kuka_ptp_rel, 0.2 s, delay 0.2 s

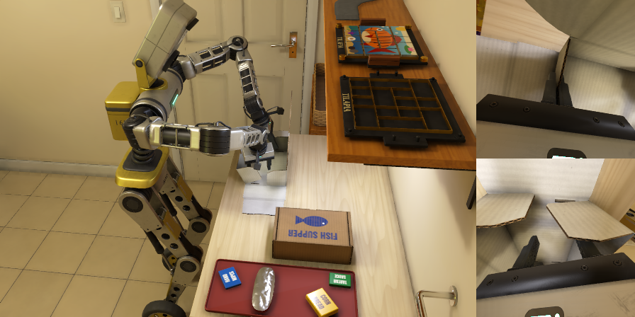R joints 102 26 -120 103 -76 46 -39, 417 -28 44, 0 33 -94, -96 -27 -9, 64. L joints 103 37 -125 114 -120 57 -91, 470 151 33, 43 0 -90, 0 -100 0, 2. Torso joints 413. Base. Camera 541 -1401 1060, -12 81 -57, 99 12 -4

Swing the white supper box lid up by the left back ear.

R: PTP_REL {A1 -1.57, A2 0.19, A3 -0.43, A4 -0.97, A5 -0.36, A6 -1.46, A7 1.26}
L: GRIP(3.3)
